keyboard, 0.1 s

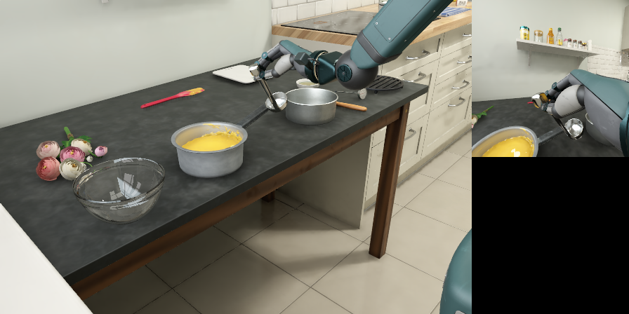R 43 250 903, -78 55 31, -2 -51 86, 0, tips 16 39 124, 24 52 125, 6 52 125. Camera 1247, -2 45 89, 100 3 0

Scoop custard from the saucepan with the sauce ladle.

> a10 r7 s5 k3 q1 j3
